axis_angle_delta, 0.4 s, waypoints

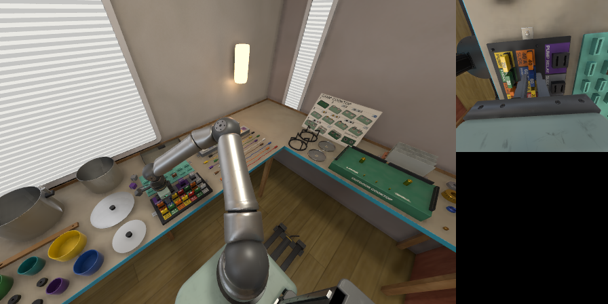R 512 74 52, 0 0 -100, 100 0 0, 17. Base. Camera -4 97 772, 56 -47 -68, -65 -76 0

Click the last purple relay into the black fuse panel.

position: 1.0 0.5 2.0; rotation: -0.17 -0.21 -0.96 5.7
base: 0.0 0.0 0.0
